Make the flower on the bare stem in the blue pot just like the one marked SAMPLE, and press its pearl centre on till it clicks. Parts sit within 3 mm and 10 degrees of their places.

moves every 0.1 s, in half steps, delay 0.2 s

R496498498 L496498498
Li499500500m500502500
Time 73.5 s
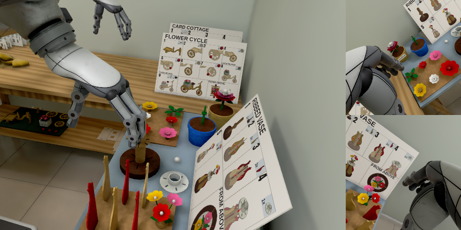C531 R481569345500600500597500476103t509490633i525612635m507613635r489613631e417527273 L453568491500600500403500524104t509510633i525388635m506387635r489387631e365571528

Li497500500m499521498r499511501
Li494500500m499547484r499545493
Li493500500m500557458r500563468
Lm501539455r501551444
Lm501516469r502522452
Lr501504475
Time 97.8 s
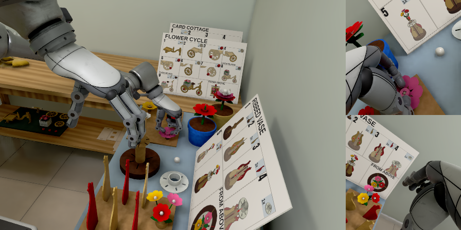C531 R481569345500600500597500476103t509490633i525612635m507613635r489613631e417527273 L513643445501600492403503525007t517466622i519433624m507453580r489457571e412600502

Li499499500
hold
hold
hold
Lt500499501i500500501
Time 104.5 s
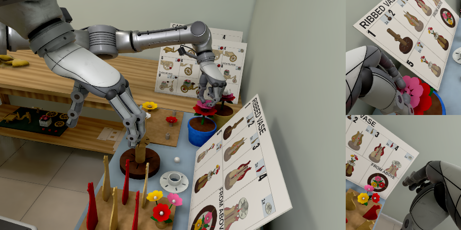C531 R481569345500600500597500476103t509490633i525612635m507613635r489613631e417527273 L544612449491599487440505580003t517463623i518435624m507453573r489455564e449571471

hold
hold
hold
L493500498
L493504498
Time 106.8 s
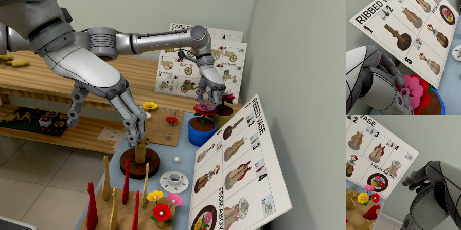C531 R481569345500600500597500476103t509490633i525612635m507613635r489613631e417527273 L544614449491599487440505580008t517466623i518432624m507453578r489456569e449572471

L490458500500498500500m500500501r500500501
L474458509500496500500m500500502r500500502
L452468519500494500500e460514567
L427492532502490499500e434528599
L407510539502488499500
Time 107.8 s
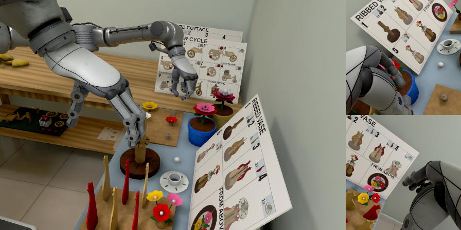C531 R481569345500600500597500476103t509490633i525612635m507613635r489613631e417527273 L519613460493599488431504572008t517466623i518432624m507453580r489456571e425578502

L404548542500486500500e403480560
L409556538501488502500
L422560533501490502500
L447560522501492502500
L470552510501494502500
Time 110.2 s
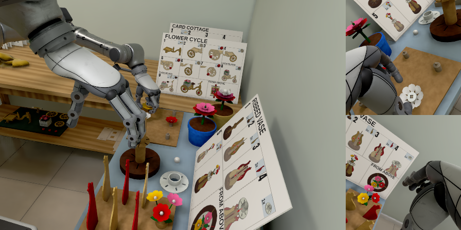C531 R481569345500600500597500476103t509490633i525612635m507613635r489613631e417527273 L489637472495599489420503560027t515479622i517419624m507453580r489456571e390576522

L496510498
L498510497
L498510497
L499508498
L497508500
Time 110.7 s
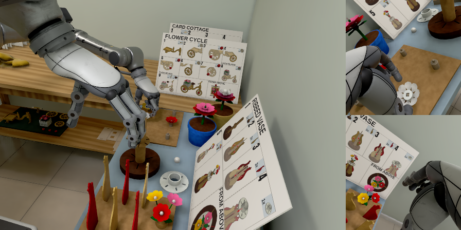C531 R481569345500600500597500476103t509490633i525612635m507613635r489613631e417527273 L489640471495599489420503560029t515481622i516418624m507453580r489456571e390578521

L497504500
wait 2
Lt500498500i500501500
Lt501494500i501505500
Lt501491500i501508500
Lt502490500i501510500
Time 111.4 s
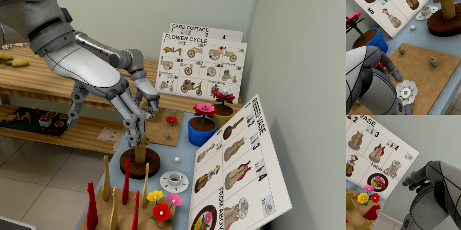C531 R481569345500600500597500476103t509490633i525612635m507613635r489613631e417527273 L489642472495599489420503560029t515480622i516418624m507453580r489456571e390580521

Lt500502500i501505500
Li501506499
Li501507499
Lt500496499i500504498
Lt501492499i501506497m500500497r500500497
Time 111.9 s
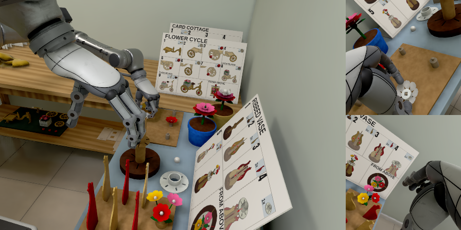C531 R481569345500600500597500476103t509490633i525612635m507613635r489613631e417527273 L489642471496599489420503560021t515476622i517425624m507453580r489456571e390580521

L496494501
L497488500t500494499m500500496r500500497
L499476498500498500500t500495499i501507498m500500497r500500497
L500462497500494500500t500495499m500500497r500500497
L510446493500486500500m500500497r500500497
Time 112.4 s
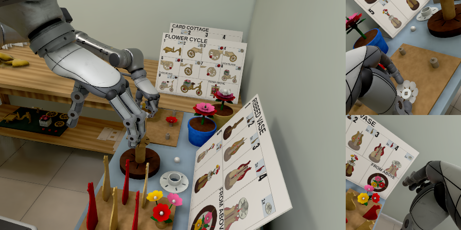C531 R481569345500600500597500476103t509490633i525612635m507613635r489613631e417527273 L489641472495599489420503560020t515475622i517424624m507453576r489456568e390579521

L525434486500476500500
L546432478500468500500t501494499m500500497r500499497
L564436472500464500500
L572440466500464500500
L574442465502464499500
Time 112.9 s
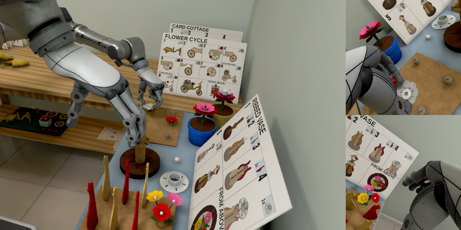C531 R481569345500600500597500476103t509490633i525612635m507613635r489613631e417527273 L495628469497599489412503547020t515475622i517425624m507453572r489456564e393574521

L574442465502464499500
L574442465500464497500
L575444467500464497500
L577448465502462499500
L580452463502462499500
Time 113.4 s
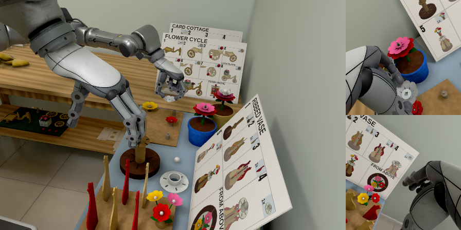C531 R481569345500600500597500476103t509490633i525612635m507613635r489613631e417527273 L514614461500599488401502517020t515475622i517425624m507453570r489455562e411578512

L581460462502464499500
L580472463502466499500
L573486463502468499500
L554506472502474496500
L534520482502482496500
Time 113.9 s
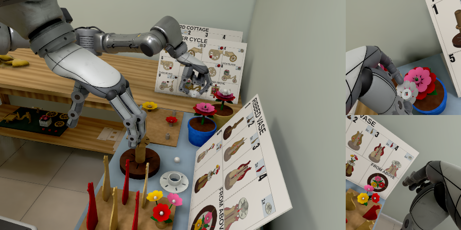C531 R481569345500600500597500476103t509490633i525612635m507613635r489613631e417527273 L535603453503599488401502485020t515475622i517425624m507453570r489455562e432580494

L512520493
hold
L496500498
hold
L498498497
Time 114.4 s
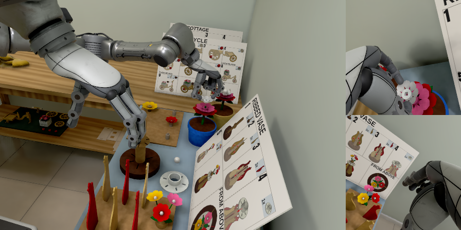C531 R481569345500600500597500476103t509490633i525612635m507613635r489613631e417527273 L544606449506599490404503471020t515475622i517425624m507453570r489455562e439582485

hold
L499500498501500502500
L499504498501500504500
L500508497
L499510498501500502500
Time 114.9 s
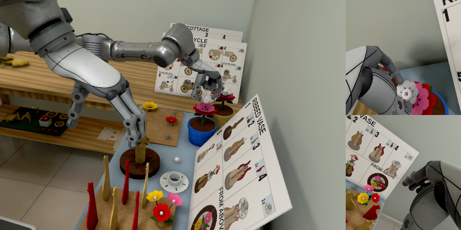C531 R481569345500600500597500476103t509490633i525612635m507613635r489613631e417527273 L544606449506599490404503472020t515475622i517425624m507453570r489455562e439582484

L497512500
L496512498
L496510498
L496510498
L497508500
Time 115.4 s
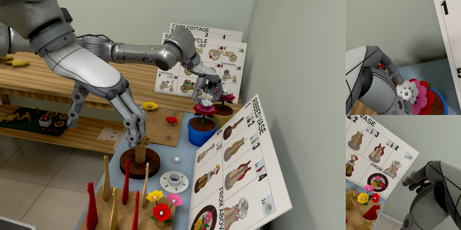C531 R481569345500600500597500476103t509490633i525612635m507613635r489613631e417527273 L544610449504599490404501472020t515475622i517425624m507453570r489455562e439583484

hold
hold
hold
Lt500495499i500505498r500499500
Lt500499499i500500499m500500504r500500504
Lt499504500i499494500m500501508r500502507
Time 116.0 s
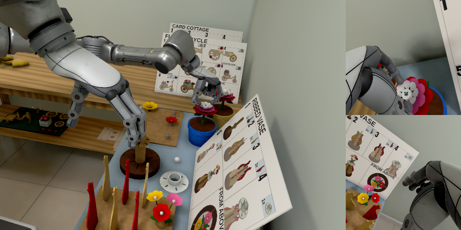C531 R481569345500600500597500476103t509490633i525612635m507613635r489613631e417527273 L544612449504599490404501472020t515475622i517425624m507453570r489455562e439584484

Lt499506500i499493500m500501508r500502507
Li499493500m500500506r500501505
L498496497i500497500
hold
hold
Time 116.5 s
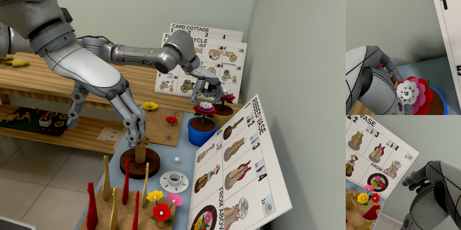C531 R481569345500600500597500476103t509490633i525612635m507613635r489613631e417527273 L544612449504599490404501472028t515481622i516418624m507454579r489457570e439584484

L496496498
L497494500
L497486500
L497476500
L496466498
L498462497
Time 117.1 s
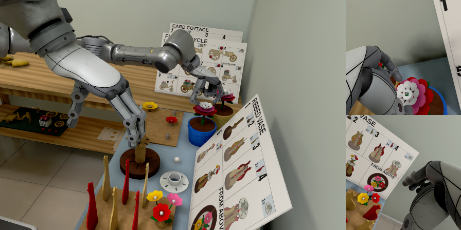C531 R481569345500600500597500476103t509490633i525612635m507613635r489613631e417527273 L545611449504599490404501472030t514481622i517417624m507453581r489457571e439584484

L499470498
L497484500
hold
hold
hold
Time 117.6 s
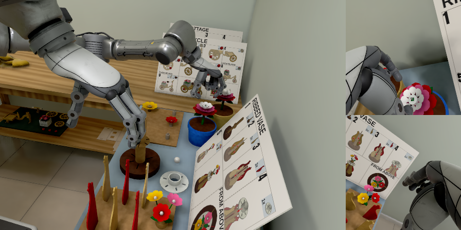C531 R481569345500600500597500476103t509490633i525612635m507613635r489613631e417527273 L544604449504599490404501472030t514481622i517417624m507453581r489457571e440581483

Lt500500501i500499502
Lt499505506i499493507
Lt497515511i499482511
Lt495524509i500476508
Lt496521504i501481502
hold
Lt499505499
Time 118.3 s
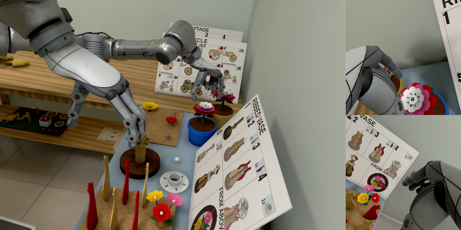C531 R481569345500600500597500476103t509490633i525612635m507613635r489613631e417527273 L544604449504599490404501472056t511497634i515397635m507453581r489457571e440581483

hold
hold
L484496482498508501500t501496500i500501500
L473496463497518500500t501492501i500505500
L458500444496528501500t502490500i500507499e490504513
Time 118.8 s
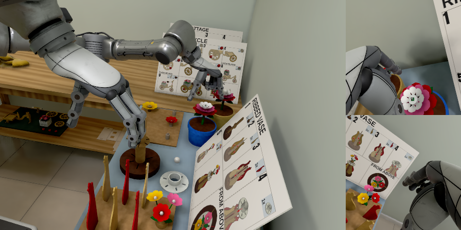C531 R481569345500600500597500476103t509490633i525612635m507613635r489613631e417527273 L544604449504599490404501472071t509509633i516392636m507453581r489457571e440581483

L451504434494532502500t502490500i500504498
L447518429492536503500t502490500i500503498
L450534430491538502500t502490500i500505499
L456554438490538503500t502490500i500508500
L462568449490538503500t502490500i500510500
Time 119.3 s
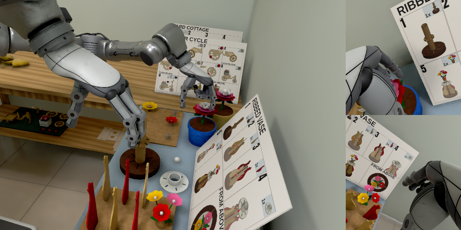C531 R481569345500600500597500476103t509490633i525612635m507613635r489613631e417527273 L534607434500599486400500498050t511494634i516402635m507453581r489457571e437583487

L469580458491538502500t502490500i500510500
L475584466491538502500t502491500i500510500
L481588474491536502500t501492500i500510500
L486586481491534502500t501494500i500511500
L490574487494528502500t501494500i500504500
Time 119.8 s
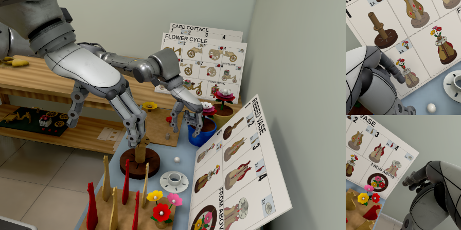C531 R481569345500600500597500476103t509490633i525612635m507613635r489613631e417527273 L526626422492598480405499531026t514478634i516418635m507453581r489457571e432592488

L494554492496520501500t500499500i500504500
L495530496497512500500t500498500i499503500
Li500504500m499500499
Lt501488497i502512497m500500497r500499498
Lt500499500i500501500m500499500r500500501
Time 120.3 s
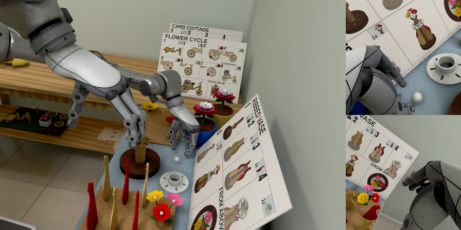C531 R481569345500600500597500476103t509490633i525612635m507613635r489613631e417527273 L524641420487597477413500549016t515473634i516427635m507453581r489457571e431598486

L498498497t500497499i500504499m500499500r500501500
L494504489t499505502i499495502m500500502r500500501
L488510481
L487516482i499496501
L490520487
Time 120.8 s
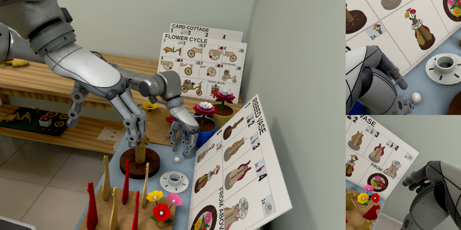C531 R481569345500600500597500476103t509490633i525612635m507613635r489613631e417527273 L523642419487597477413500548012t515470634i517430635m507453580r489457571e431599486

L495520494
L498518497
L497510500
hold
hold
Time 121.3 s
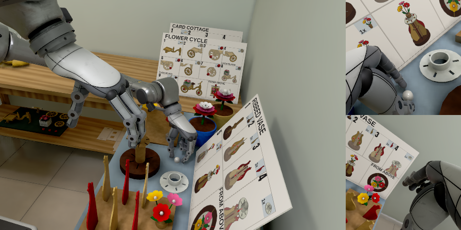C531 R481569345500600500597500476103t509490633i525612635m507613635r489613631e417527273 L522647416487597477413500548015t515471635i516428636m507453581r489456571e430602484

hold
Lt501494500i500505500
Lt501493500i500506500
Lt501493500i501507500
Lt501494500i501507500
Lt500497499i500504499m500500499
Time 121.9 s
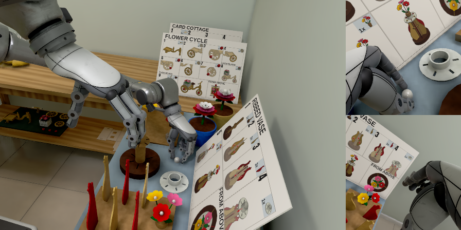C531 R481569345500600500597500476103t509490633i525612635m507613635r489613631e417527273 L522647417487597477413500548007t516466635i516432636m507453581r489456571e430602484

Lt501493497i501508497m500500497r500500498
Lt501492497m500500496r500500497
Lt501490498i501509498r500500497
L498494497t501490498m500500497r500500497
L498490497t501491498m500500497r500500497
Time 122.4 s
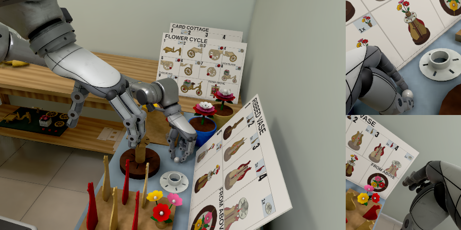C531 R481569345500600500597500476103t509490633i525612635m507613635r489613631e417527273 L522647417487597477413500548005t516465634i517435636m507453577r489456569e430602484

L497482500
L497468500t501491498m500500497r500499497
L501450504
L508428511t501491498m500500497r500499497
L516414525
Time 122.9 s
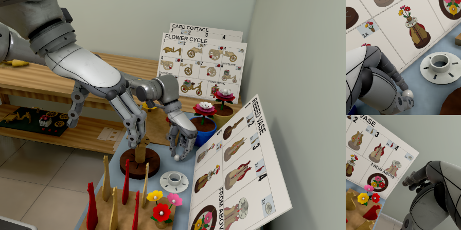C531 R481569345500600500597500476103t509490633i525612635m507613635r489613631e417527273 L522643417488597477413500548005t516465635i517435636m507453573r489456564e430601485

L526408538t501491497m500499498r500499498
L533406548
L533406551
L533408551
L534406552
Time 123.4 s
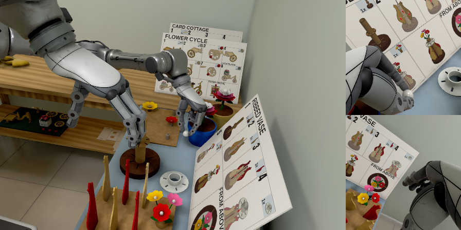C531 R481569345500600500597500476103t509490633i525612635m507613635r489613631e417527273 L528621426488597477412500548005t516464634i517435636m507452570r489454561e434590487

L537410553
L539414556
L539428559
L536448555
L530478547
